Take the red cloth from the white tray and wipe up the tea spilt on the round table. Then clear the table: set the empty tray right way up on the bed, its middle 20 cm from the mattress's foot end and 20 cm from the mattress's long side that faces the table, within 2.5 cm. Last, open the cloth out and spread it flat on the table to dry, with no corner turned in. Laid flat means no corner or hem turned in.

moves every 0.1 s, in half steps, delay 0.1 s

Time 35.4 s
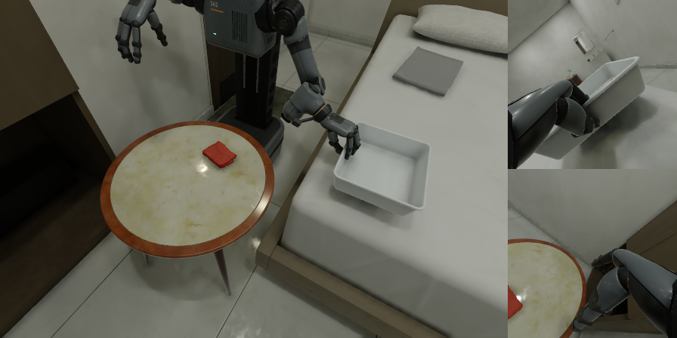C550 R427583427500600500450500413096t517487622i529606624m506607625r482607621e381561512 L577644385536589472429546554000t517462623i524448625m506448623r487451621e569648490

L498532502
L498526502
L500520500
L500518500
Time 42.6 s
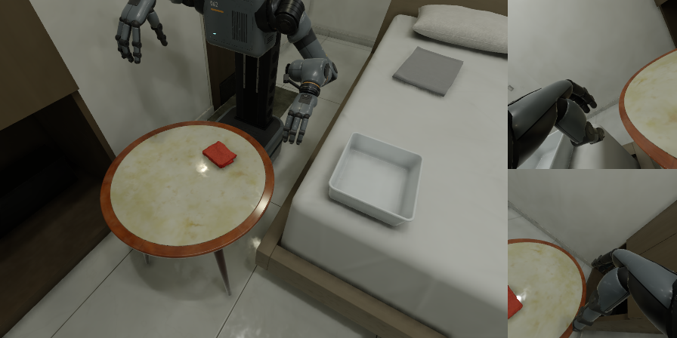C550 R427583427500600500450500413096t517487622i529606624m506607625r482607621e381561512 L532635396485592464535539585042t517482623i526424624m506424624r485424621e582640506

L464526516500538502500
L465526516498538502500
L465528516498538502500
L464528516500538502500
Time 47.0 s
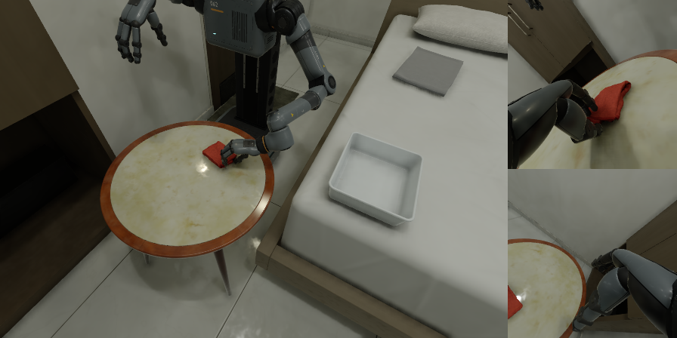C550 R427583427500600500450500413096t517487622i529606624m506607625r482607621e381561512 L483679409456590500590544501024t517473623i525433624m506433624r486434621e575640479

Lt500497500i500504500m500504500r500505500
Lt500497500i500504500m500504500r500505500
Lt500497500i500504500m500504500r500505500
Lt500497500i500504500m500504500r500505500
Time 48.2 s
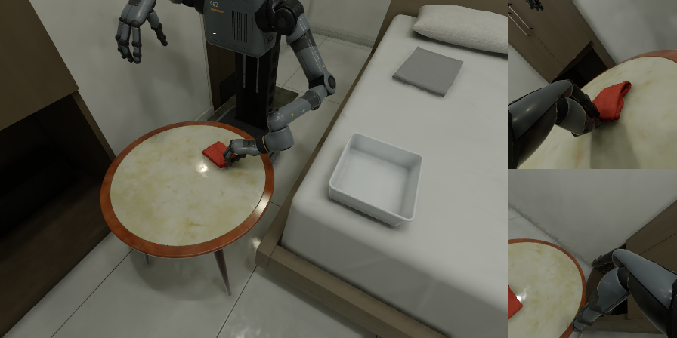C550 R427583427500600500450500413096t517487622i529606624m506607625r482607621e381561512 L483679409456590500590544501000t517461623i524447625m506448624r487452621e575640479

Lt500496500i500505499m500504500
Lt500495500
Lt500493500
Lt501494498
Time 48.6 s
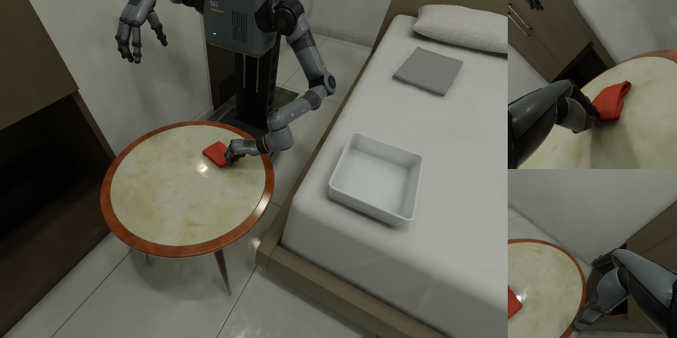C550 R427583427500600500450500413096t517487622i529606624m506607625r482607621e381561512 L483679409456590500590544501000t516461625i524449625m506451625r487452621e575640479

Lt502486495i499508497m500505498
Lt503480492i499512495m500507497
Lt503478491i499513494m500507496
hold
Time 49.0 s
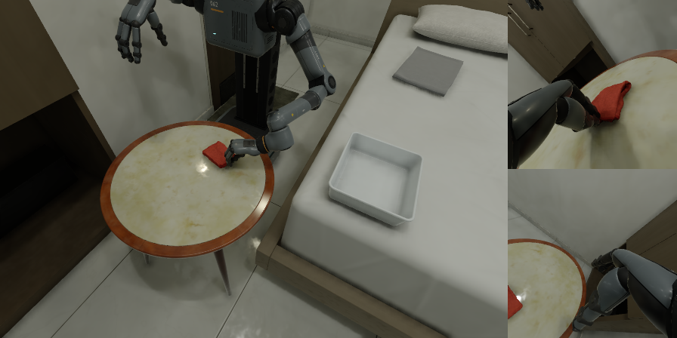C550 R427583427500600500450500413096t517487622i529606624m506607625r482607621e381561512 L483679409456590500590544501000t516458624i524450625m506452626r487452621e575640479

hold
L496480502i499513495
L491458507
L485448514500496496500
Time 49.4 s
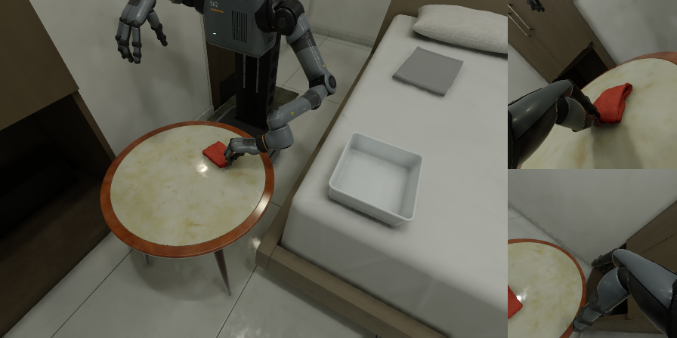C550 R427583427500600500450500413096t517487622i529606624m506607625r482607621e381561512 L483676410456590500590544501000t516457624i524449625m506451625r487452621e575640479

L480448520499492494500
L473448525499492494500
L472450523499492494500
L481468514502494496500t501500500i500498500m500498499r500496500
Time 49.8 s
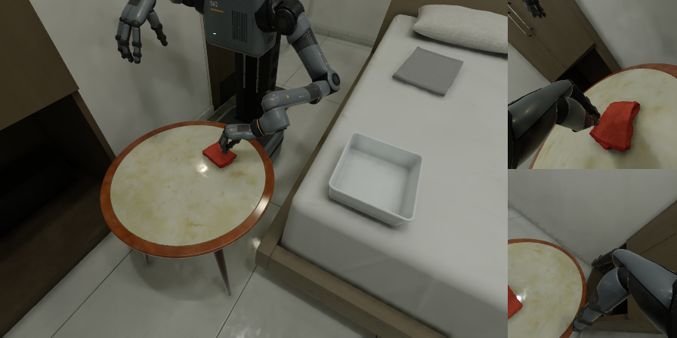C550 R427583427500600500450500413096t517487622i529606624m506607625r482607621e381561512 L478664414460592498591540505000t515458624i524450625m506451625r487452621e578637479

hold
Li500499500
L500500500r500499500
Lt501498499i500498500
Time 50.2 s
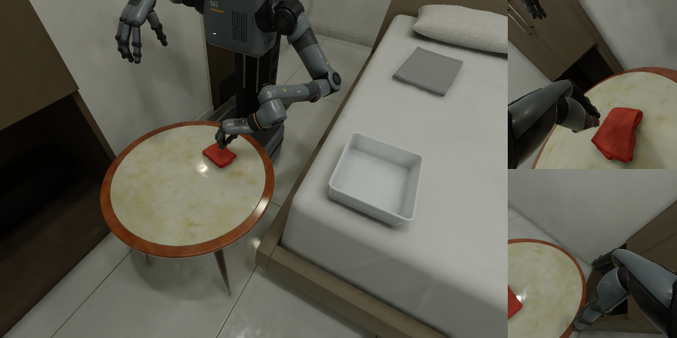C550 R427583427500600500450500413096t517487622i529606624m506607625r482607621e381561512 L477662415461592497592539507000t515460624i524450625m506449625r487448621e579636479

Lt501498499
hold
Lt501497499i500498500
hold
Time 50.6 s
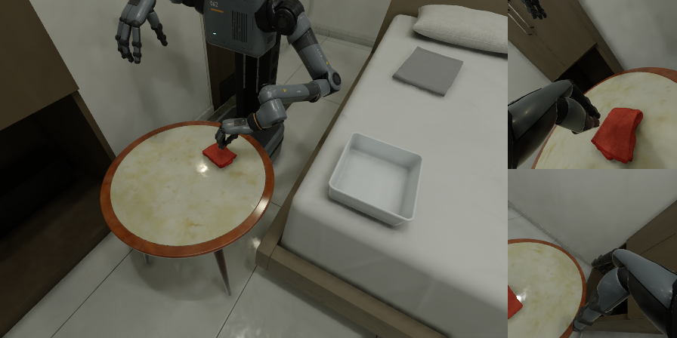C550 R427583427500600500450500413096t517487622i529606624m506607625r482607621e381561512 L477662415461592497592539507000t515461624i524450625m506449624r487448621e579636479

Li500498500
Li500498500
Li500498500
Li500498500
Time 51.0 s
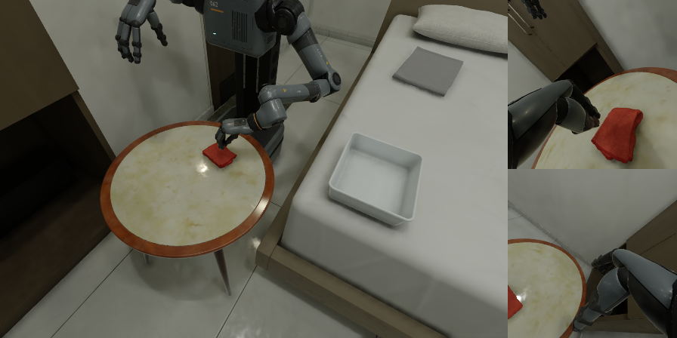C550 R427583427500600500450500413096t517487622i529606624m506607625r482607621e381561512 L477662415461592497592539507000t515460624i524450625m506449624r487448621e579636479

Li500498500
Li500498500
hold
hold
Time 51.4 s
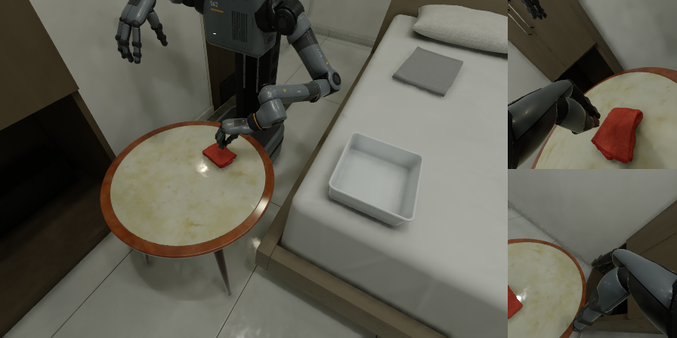C550 R427583427500600500450500413096t517487622i529606624m506607625r482607621e381561512 L477662415461592497592539507000t515461624i524450625m506449624r487448621e579636479

hold
hold
Li500497500
Li500497500
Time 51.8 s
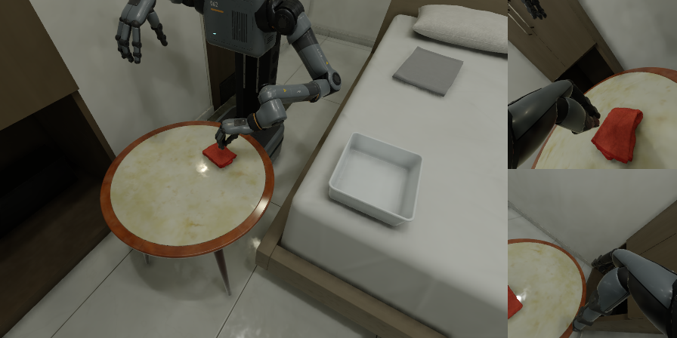C550 R427583427500600500450500413096t517487622i529606624m506607625r482607621e381561512 L477662415461592497592539507000t515461624i524450625m506449624r487448621e579636479

Li500497500
Li500497500
Li500497500
Lt500498499i500497500
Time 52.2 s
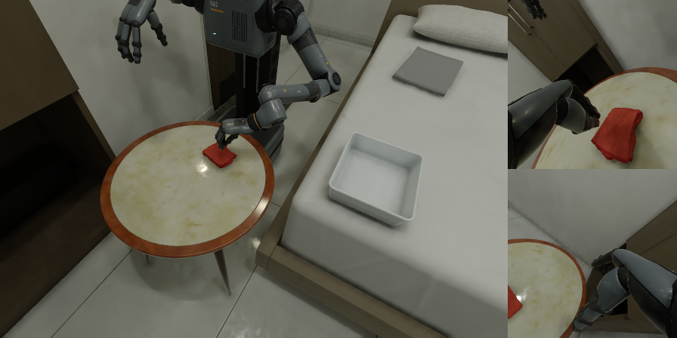C550 R427583427500600500450500413096t517487622i529606624m506607625r482607621e381561512 L477662415461592497592539507000t515460624i524450625m506449624r487448621e579636479

Li500497500
Li500497500
Lt501496499i500498500
Li500498500
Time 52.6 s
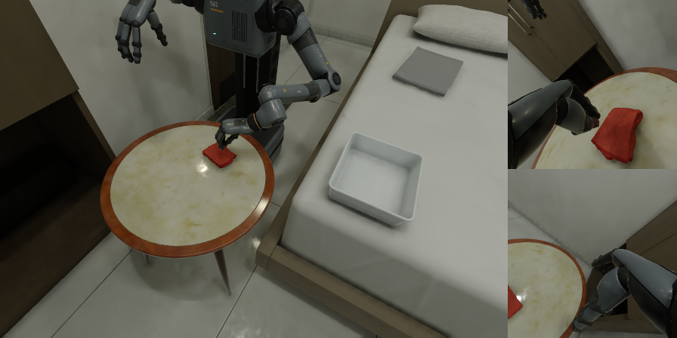C550 R427583427500600500450500413096t517487622i529606624m506607625r482607621e381561512 L477662415461592497592539507000t515461624i524450625m506449624r487448621e579636479

Li500498500
hold
Lt501497499
Li500497500
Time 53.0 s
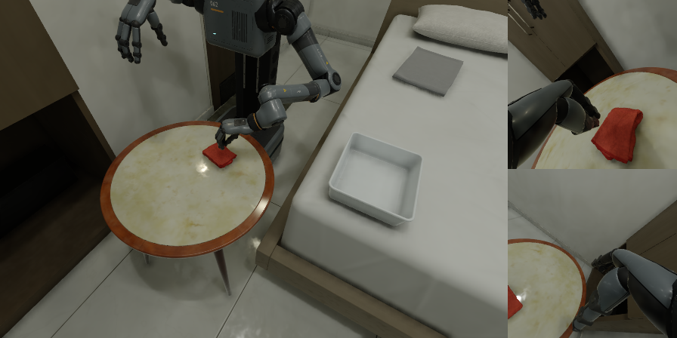C550 R427583427500600500450500413096t517487622i529606624m506607625r482607621e381561512 L477662415461592497592539507000t515460624i524450625m506449624r487448621e579636479

Li500497500
Li500497500
Li500498500m500501500
L504502502t501498499i500496500m500499500r500499500
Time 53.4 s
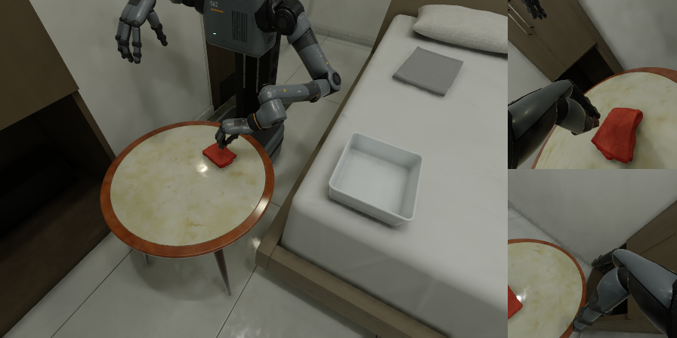C550 R427583427500600500450500413096t517487622i529606624m506607625r482607621e381561512 L477662415461592497592539507000t515460624i524450625m506449624r487448621e579636479

L516510502498504502500t500505500i501491502m500493501r499492500
L526516503498506504500t500515500i502481502m500487501r498483501
L529518505500506504500t500519500i502476500m500484500r498481500
L529516505500506502500t501515500i502483499r499488500
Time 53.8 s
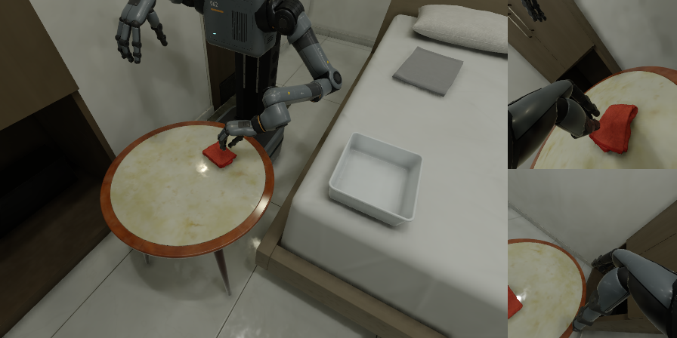C550 R427583427500600500450500413096t517487622i529606624m506607625r482607621e381561512 L481664416459591498591541504012t515469624i525440627m506440625r486437622e580636481

L529516505500506502500m500491500r499494499
L529516505500506504500t501502500m500495500
L529518505500506504500i500500499
L526520503498506502500
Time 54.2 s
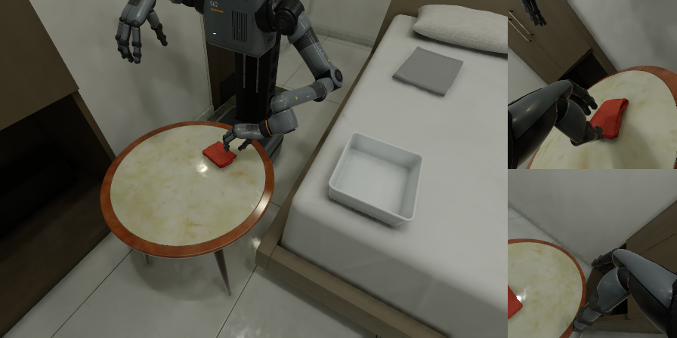C550 R427583427500600500450500413096t517487622i529606624m506607625r482607621e381561512 L487668417457590500590543500035t516480624i526427625m506429625r485428621e582636484

L518522502498506502500t500499500
L508528501t501499500i500501500
L498532500
L490534499
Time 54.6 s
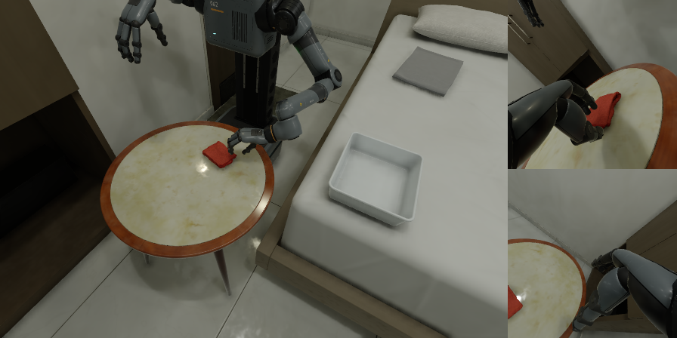C550 R427583427500600500450500413096t517487622i529606624m506607625r482607621e381561512 L490673417456590500590544497034t516479624i526428625m506429625r485428621e582637486

L484528500
L482520500
L478510500
L482508502
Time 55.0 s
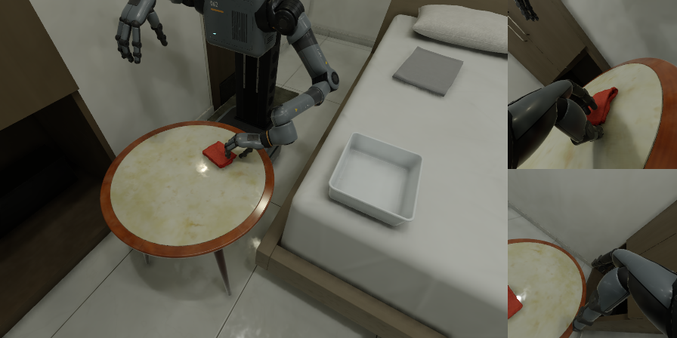C550 R427583427500600500450500413096t517487622i529606624m506607625r482607621e381561512 L487678417456590500590544497033t517477623i526429625m506429625r485428621e579639486

L490508501
hold
L498506500
Lt499503501
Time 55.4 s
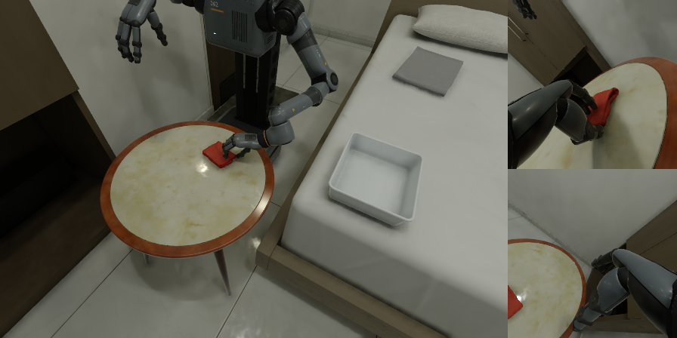C550 R427583427500600500450500413096t517487622i529606624m506607625r482607621e381561512 L485679417456590500590544497031t517476623i526429625m506429625r485428621e578640485

Lt499499501i500504500m500505500r500504500
L498510502502500502500t500498501i500505500
L496512502t500497500i500505500m500505500r500504500
Lt500497500i500505500m500505500r500504500
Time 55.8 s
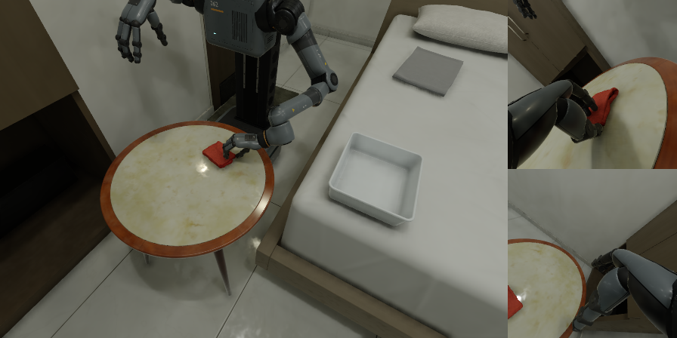C550 R427583427500600500450500413096t517487622i529606624m506607625r482607621e381561512 L485679417456590501590544497023t517472623i525432625m506433625r485431621e578640485

L498508500502500500500i500505500m500505500r500504500
Lt500499501i500505500m500505500r500504500
Lt500500501i500505500m500505500r500504500
Lt500499501i500505500m500505500r500504500
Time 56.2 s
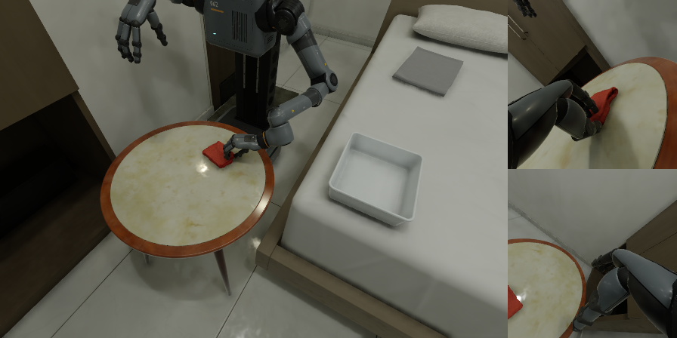C550 R427583427500600500450500413096t517487622i529606624m506607625r482607621e381561512 L484680417456590501590544498013t517467623i525438625m506438625r486436621e578640484

L498490504t499498501i499505500m500506500r500504500
L495470507t499498501i499506500m500506500r500504500
L489456507500498500500t500495500i499506500m500506500r500504500e515486494
L483452510500494498500t500494500i499506500m500506500r500505500e516486496
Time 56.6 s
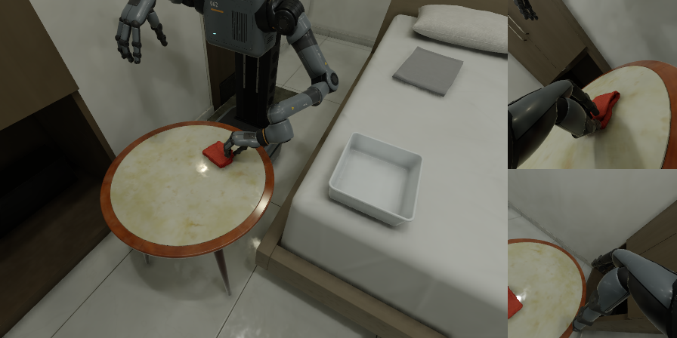C550 R427583427500600500450500413096t517487622i529606624m506607625r482607621e381561512 L483675418456590502590544498005t516466624i524444625m506445625r486441621e578639484

L477450514500490496500t500494499i499506499m500506499r500505500
L472450517500488496500t500493499i499506498m500506499r500505500
L477466514500490498500r500505500
L489486507t501491497i500505498m500503498r501507500
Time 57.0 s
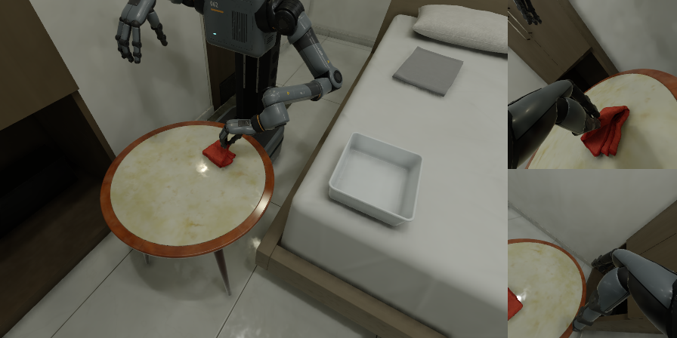C550 R427583427500600500450500413096t517487622i529606624m506607625r482607621e381561512 L478665421458591498591542504000t516464625i524449625m506449626r487446621e581637484

Lt502483494i499509497m500506496
Lt503477491i499512495m500508495
Lm500508496
hold
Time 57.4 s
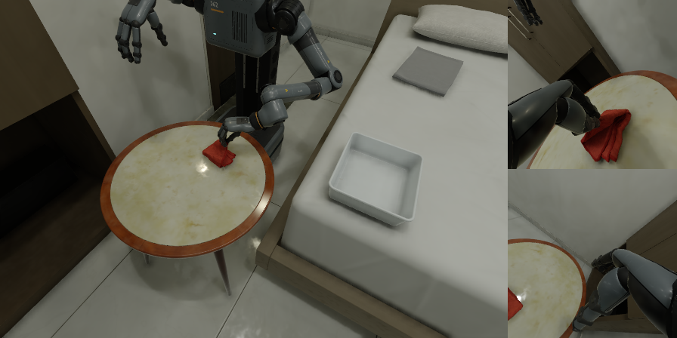C550 R427583427500600500450500413096t517487622i529606624m506607625r482607621e381561512 L478664421458591498591542505000t516462624i524451625m506449626r487453621e581637484

hold
hold
hold
hold
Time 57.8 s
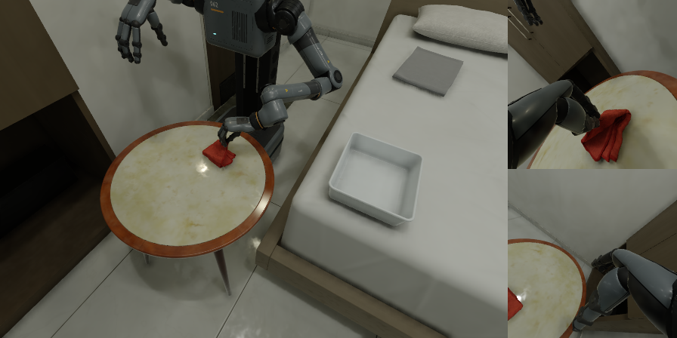C550 R427583427500600500450500413096t517487622i529606624m506607625r482607621e381561512 L478664421458591498591542505000t516461624i524450625m506449626r487453621e581637484

hold
hold
hold
L500500500500500498500
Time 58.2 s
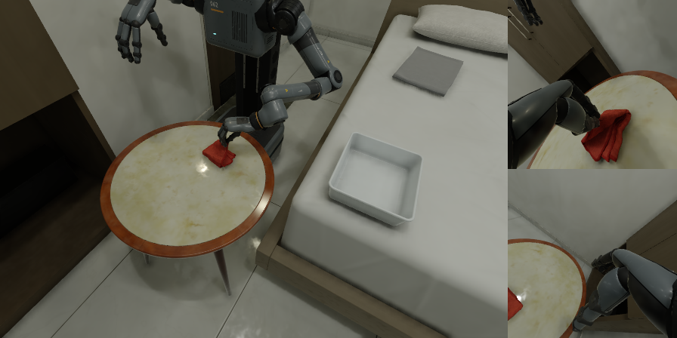C550 R427583427500600500450500413096t517487622i529606624m506607625r482607621e381561512 L478664421458591498591542505000t516461624i524450625m506449626r487453621e581637484

hold
hold
hold
hold
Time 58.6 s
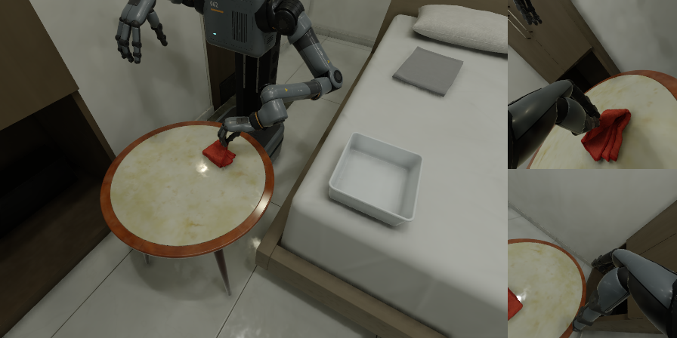C550 R427583427500600500450500413096t517487622i529606624m506607625r482607621e381561512 L478664421459591498591541505000t516461624i524450625m506449626r487453621e581637484

hold
hold
hold
hold
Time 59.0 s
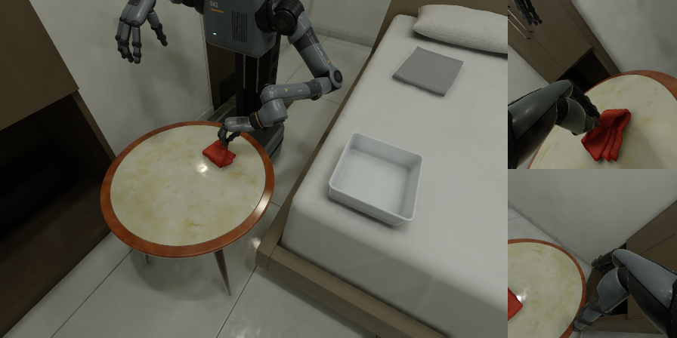C550 R427583427500600500450500413096t517487622i529606624m506607625r482607621e381561512 L478664421459591498591541505000t516461624i524450625m506449626r487453621e581637484

hold
hold
hold
hold
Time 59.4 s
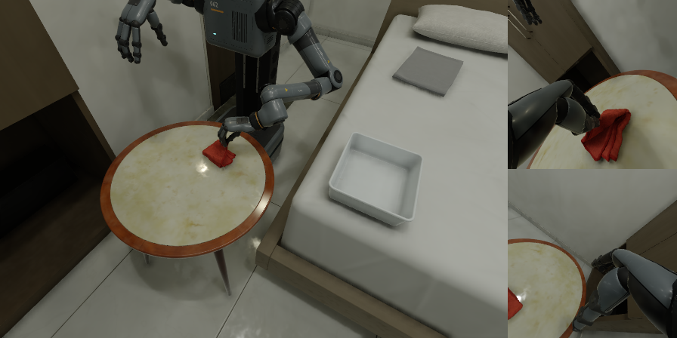C550 R427583427500600500450500413096t517487622i529606624m506607625r482607621e381561512 L478664421459591498591541505000t516461624i524450625m506449626r487453621e581637484

hold
hold
hold
hold
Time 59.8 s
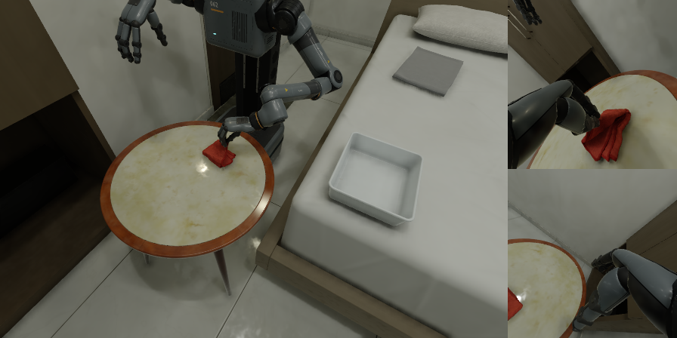C550 R427583427500600500450500413096t517487622i529606624m506607625r482607621e381561512 L478664421459591498591541505000t516461624i524450625m506449626r487453621e581637484

hold
hold
hold
hold
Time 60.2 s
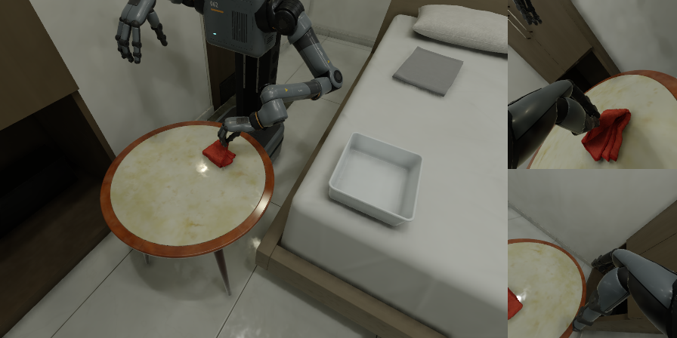C550 R427583427500600500450500413096t517487622i529606624m506607625r482607621e381561512 L478664421459591498591541505000t516461624i524450625m506449626r487453621e581637484

hold
hold
hold
hold
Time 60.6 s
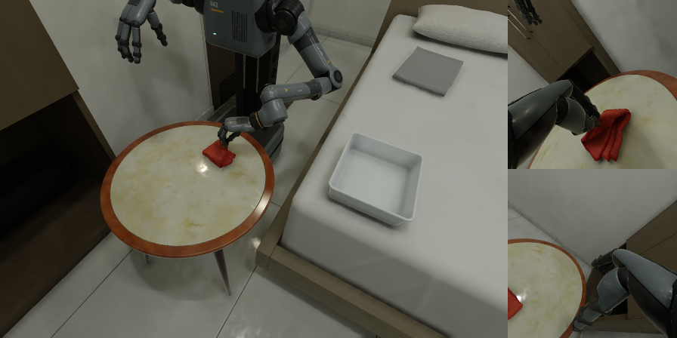C550 R427583427500600500450500413096t517487622i529606624m506607625r482607621e381561512 L478664421459591498591541505000t516461624i524450625m506449626r487453621e581637484

hold
hold
hold
hold
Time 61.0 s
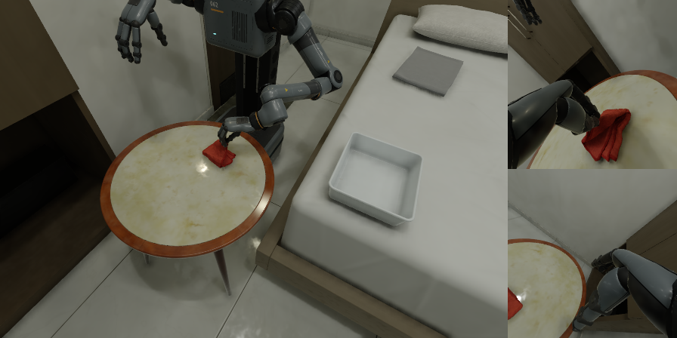C550 R427583427500600500450500413096t517487622i529606624m506607625r482607621e381561512 L478664421459591498591541505000t516460623i524450625m506449626r487453621e581637484

hold
Lt503481493
hold
L479490510502494496500
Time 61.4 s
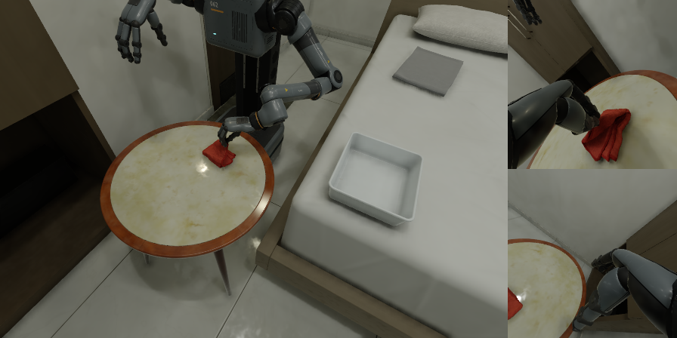C550 R427583427500600500450500413096t517487622i529606624m506607625r482607621e381561512 L478664421459591498591541505000t516459623i524450625m506449626r487453621e581637484

L449476528501486490500
L430474538501484490500e471520489
L426482538501486492500e455534491
L426500538499490494500
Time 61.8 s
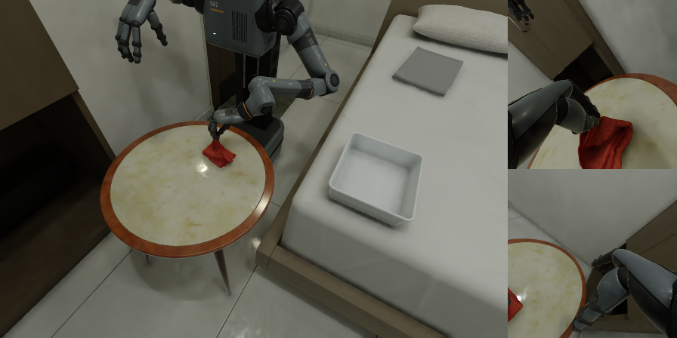C550 R427583427500600500450500413096t517487622i529606624m506607625r482607621e381561512 L467660427465594495593535514000t516459623i524450625m506449626r487453621e578638482

L428520538i499510496
L432532538500498498500
L437538535502498498500
L445540530503496488500
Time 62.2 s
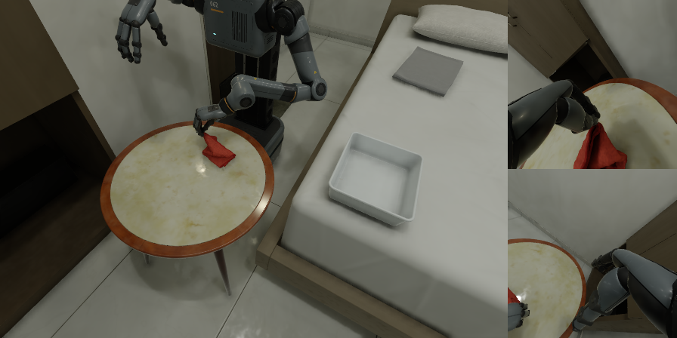C550 R427583427500600500450500413096t517487622i529606624m506607625r482607621e381561512 L452665436468595494593532517000t515456623i524450625m506451625r487453621e567646482

L452542523506492477500
L456542521507490471500e429522492
L458542521507490469500
L471528515504492477500i499512495
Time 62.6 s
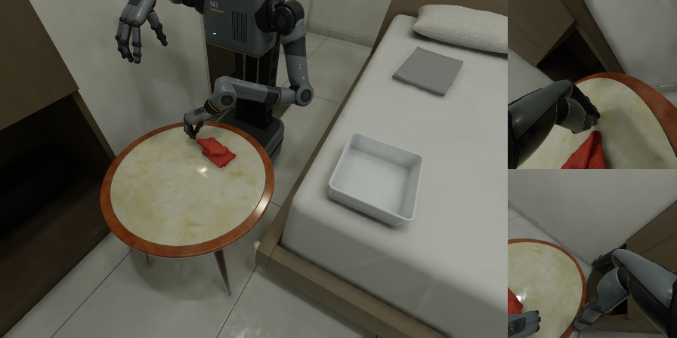C550 R427583427500600500450500413096t517487622i529606624m506607625r482607621e381561512 L442674441485599497596515523000t515456623i524450625m506450625r487453621e554651481

L488512505
hold
Lt502496499i500503499m500501499r500496500
hold
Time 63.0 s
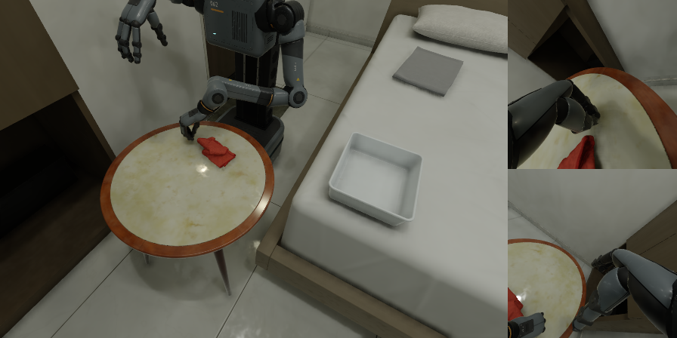C550 R427583427500600500450500413096t517487622i529606624m506607625r482607621e381561512 L440677443492600498596508526000t515456623i524450625m506450625r487453621e547653480

Li500503498
Lt502498499i500502499m500500499
Lt501500499i500501499
Lt501501499i500501499m500500499
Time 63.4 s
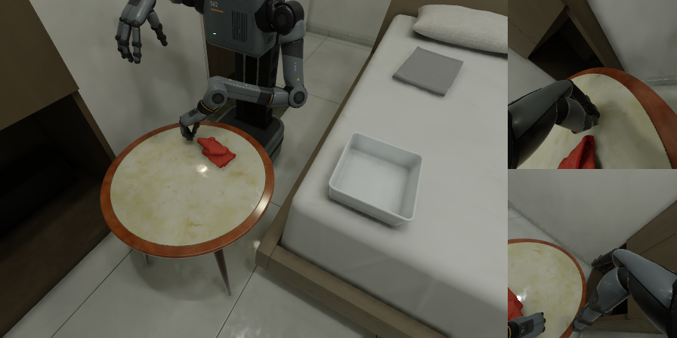C550 R427583427500600500450500413096t517487622i529606624m506607625r482607621e381561512 L440677443492600497596508526000t515457623i524448625m506449625r487449621e547653480

Lt501499499
Rt500504501i500496501m500496500r500496500 L502484500t501500500i500500499m500499500r500499500
Rt500509502i499491501m500490500r501490500 L504446498t500507501i501493501m500492501r499492501
Rt500510501i499489501m500488500r501488500 L517420490500498502500t500517501i501485501m500481502r498483501
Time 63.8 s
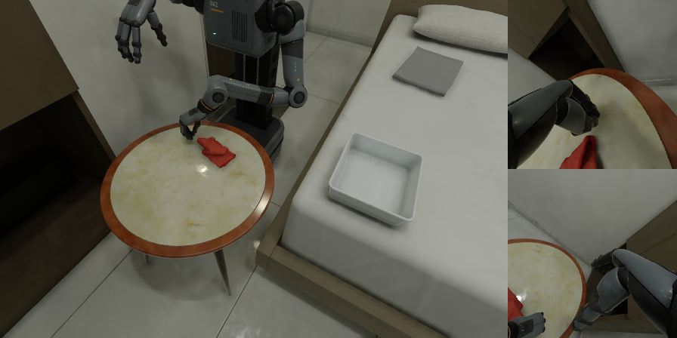C550 R427583427500600500450500413096t517489623i529603624m506605625r482604621e381561512 L440674442492600498596508526000t515458622i524448624m506448625r487448621e548653480

Rt500512501i499488500m500488500r501489500 L546426479499496508500t500521501i502482502m500481501r498481501
R502510502t500512500i499488500m500488500r501488500 L571444466495494513500i501485500m500488499r499487499
R509530505498498500500t500511500i499488500m500488500r501488500 L584456459496494515500t501508500m500495499
R511554509496496502500t500511500i499488500m500488500r501488500 L588464454496492515500t501502500i500497499m500498499
